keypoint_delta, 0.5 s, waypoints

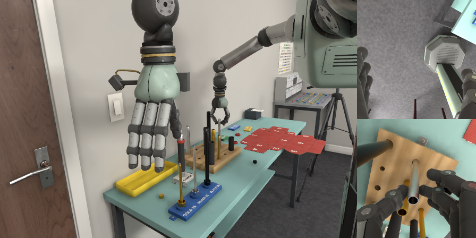R 225 372 1302, 0 100 0, 98 0 -22, 12, tips 0 -20 146, 23 23 146, 0 10 144, -23 23 146. L -35 156 409, -1 100 0, 32 0 95, 126, tips 0 76 145, 23 -74 147, 0 -74 147, -23 -74 147. Base. Camera 524, -1 26 97, 100 4 0

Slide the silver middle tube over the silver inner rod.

R500500500512500497488500503t500518493i500500500m500481490r500500500 L499500500502500500502501500 B500500500
